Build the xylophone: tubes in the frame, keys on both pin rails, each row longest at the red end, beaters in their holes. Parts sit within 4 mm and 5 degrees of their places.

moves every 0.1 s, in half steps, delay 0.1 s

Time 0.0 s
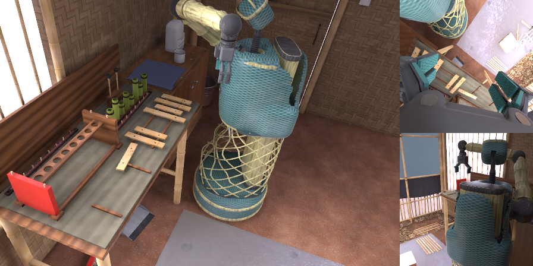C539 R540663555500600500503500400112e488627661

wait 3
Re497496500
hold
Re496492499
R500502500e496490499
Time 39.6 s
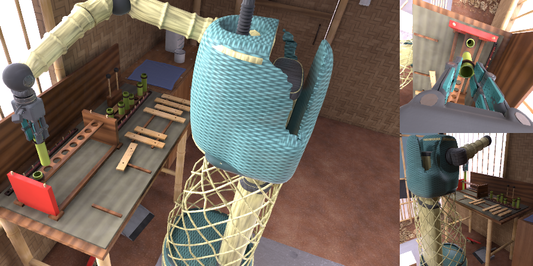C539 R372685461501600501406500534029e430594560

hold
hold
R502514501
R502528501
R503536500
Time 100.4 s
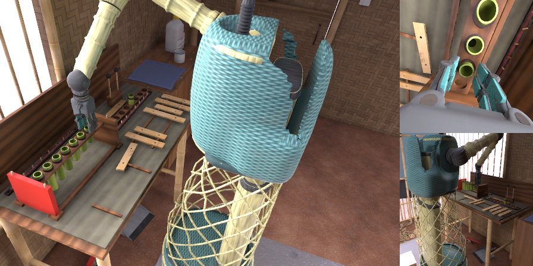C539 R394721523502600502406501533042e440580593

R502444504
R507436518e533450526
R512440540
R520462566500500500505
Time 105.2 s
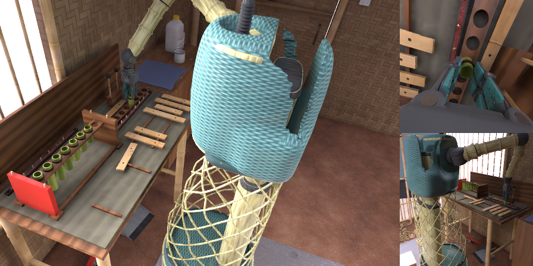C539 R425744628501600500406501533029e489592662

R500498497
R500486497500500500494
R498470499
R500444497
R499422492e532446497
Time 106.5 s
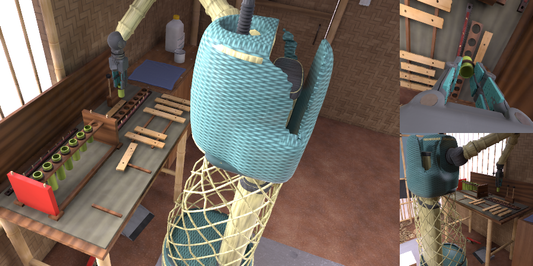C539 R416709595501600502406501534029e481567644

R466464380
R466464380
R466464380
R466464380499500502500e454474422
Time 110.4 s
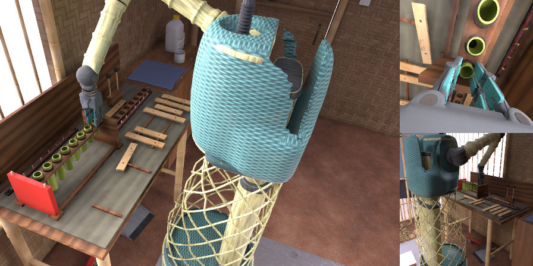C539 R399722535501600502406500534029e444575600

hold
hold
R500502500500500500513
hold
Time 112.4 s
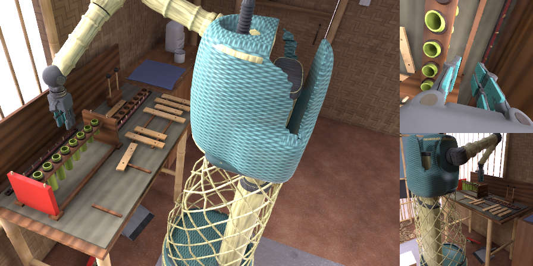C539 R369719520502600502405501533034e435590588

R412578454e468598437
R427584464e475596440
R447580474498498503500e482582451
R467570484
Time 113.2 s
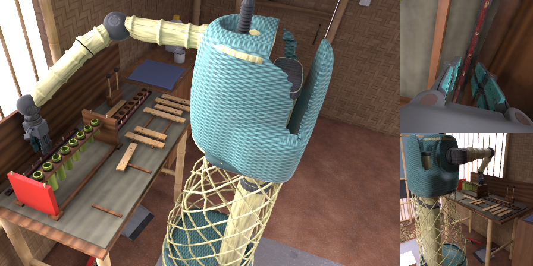C539 R346747508501600501405501531034e426624568

hold
hold
R502508501
R502514501
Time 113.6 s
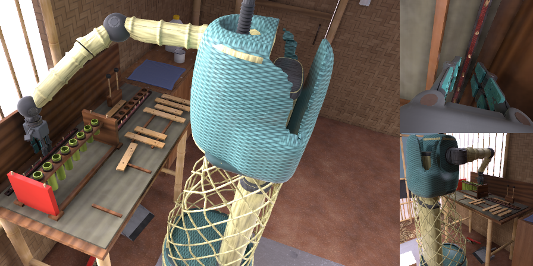C539 R346748508501600501405500531034e425625568

R502520501
R502522501
R500530500
R500538500
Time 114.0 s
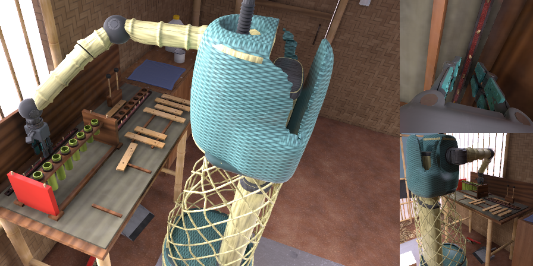C539 R346752509501600501405501531034e425628568

R501538498
R500530500
R500514500502502501500
R502506501502502501481
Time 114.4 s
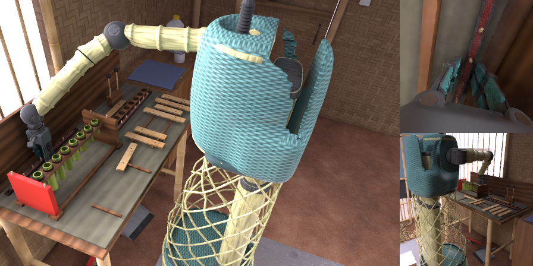C539 R346758509501600501405501531034e425633566

R500502500500500500500
R500502500
hold
R500500500
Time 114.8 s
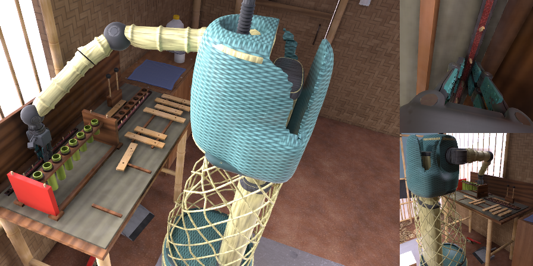C539 R346759509501600501405500532020e425634566

R500490500500500500492
R500472500
R501446498
R501420498e502428514
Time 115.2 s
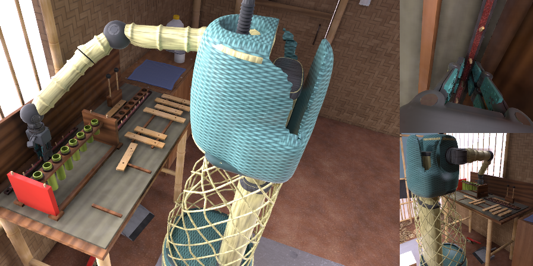C539 R346755509501600501405500532020e425629568

R505396496e507406518
R512382494
R523378490501502498500
R538382484501504498500
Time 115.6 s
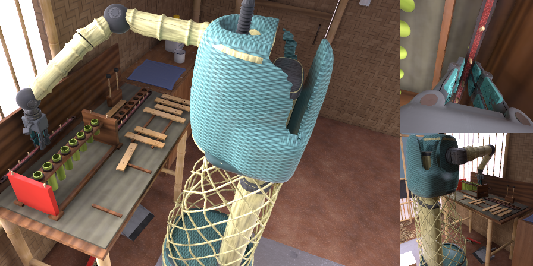C539 R348732508500600501405500532020e427609572

R555396472498506499500
R570414466498508499500e525402507
R571438464500508497500e524416496
R565458469501506498500
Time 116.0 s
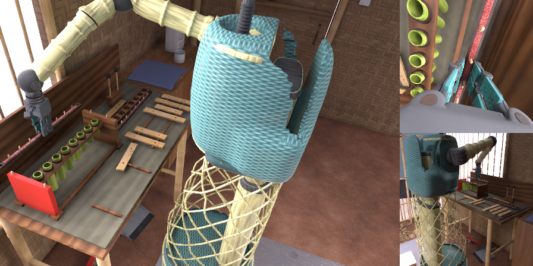C539 R360711502500600501407499537020e432589574

R552486475501504498500
R536506483500504497500
R519518489
R506520495
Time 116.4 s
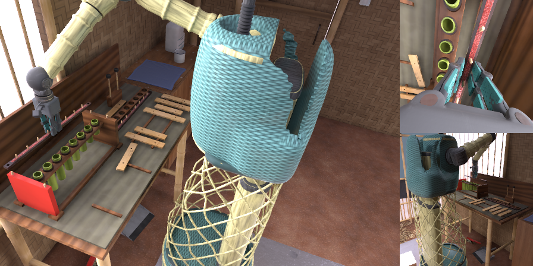C539 R369708498500600502408500540020e434584572

R501516498
hold
hold
hold
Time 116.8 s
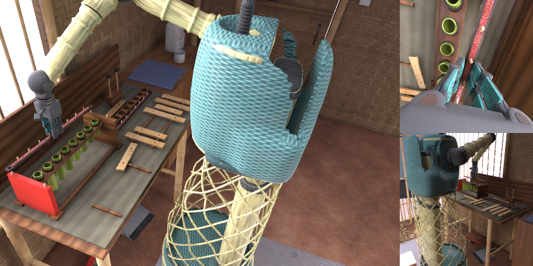C539 R370710497501600501408501540020e433585572

R502506501
R502512501
R502516501
R502518501
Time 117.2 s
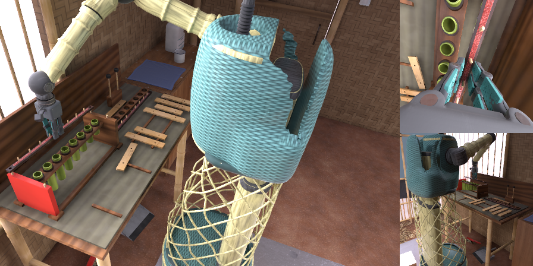C539 R370712497501600501408501540020e433586572

R502518501500500503500
R500518500
R500518500500500500500
R500518500
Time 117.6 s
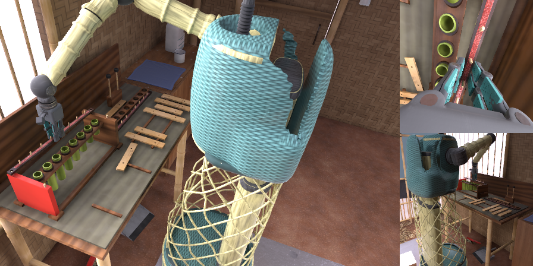C539 R370715497500600501408499540020e432588572

R499512502
hold
hold
R502504501500500500510
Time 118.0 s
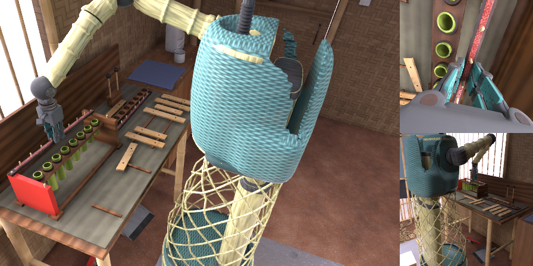C539 R370717498500600501408500540020e432589572

R502504501500500500509
hold
hold
R501500498
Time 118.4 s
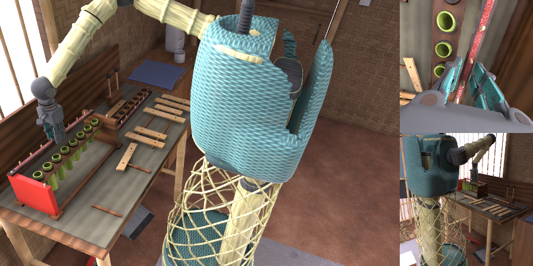C539 R370717498500600501408500540029e432589572

R501488498
R500472500
R500448500e515458507
R502430501
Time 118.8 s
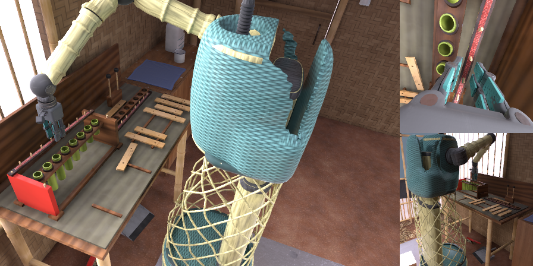C539 R370713498500600501408500540029e432587572

R509426515
R519438535
R534464567
R547490592500498500484e538456578
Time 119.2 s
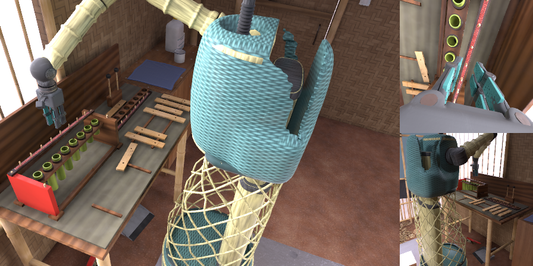C539 R373698503500600501408499540029e437577578

R558508608e542464586
R561518613500498497500e543472589
R560524612500496497500
R560526612
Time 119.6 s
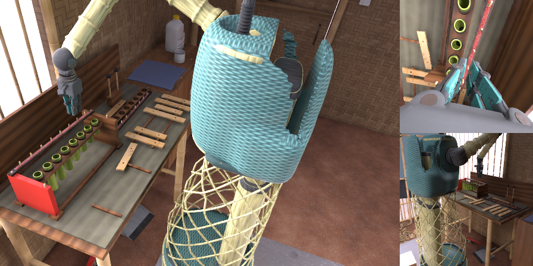C539 R385700526500600501408500539013e445570595

R560526612501498498500
R559524614501498498500e553486582
R560526612501496498500e554488577
R560526612501496498500
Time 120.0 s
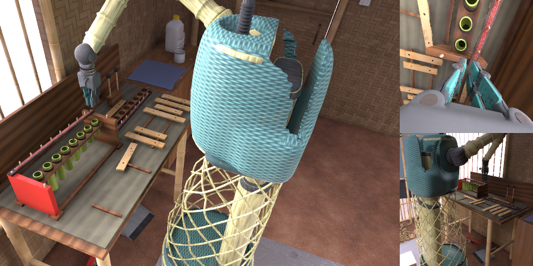C539 R398705550500600501407500536013e455567614

R559528609
R559532609501498498500
R558536608501496498500
R556542607e558508568
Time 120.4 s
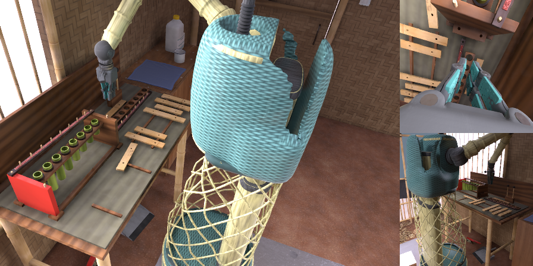C539 R411711575501600501406501534013e468568631

R554550603500498500500e555512560
R554556600500498500500
R549566594501498498500
R543576584
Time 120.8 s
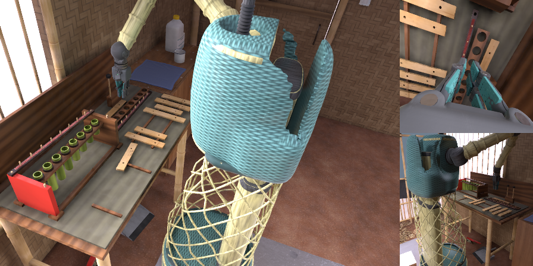C539 R423722597501600500405501533013e479572646

R534584567
R524584547502498501500
R516576528
R509564515
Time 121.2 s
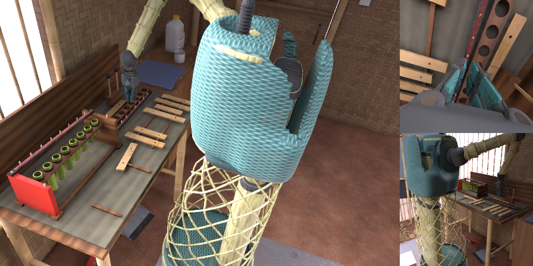C539 R430740610501600500405501531013e482583654

R504544505
R502528501
hold
R500504497
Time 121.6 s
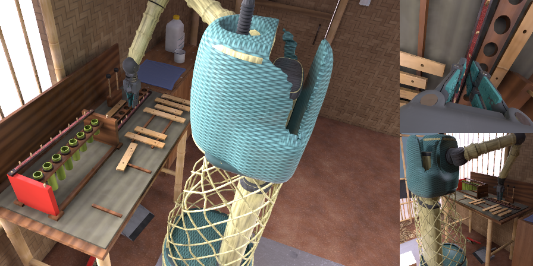C539 R431748612501600501405501531013e478590654

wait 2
R500502500
hold
R500506500
R500510500
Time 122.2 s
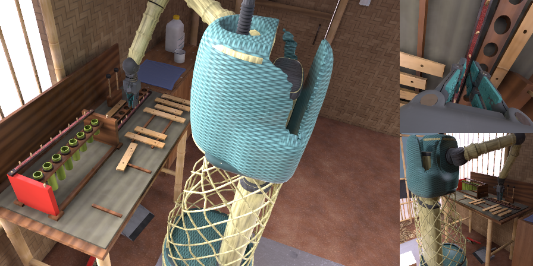C539 R431748612501600501405501531013e478589654

R500516500
R500520500
R500524500
R500528500
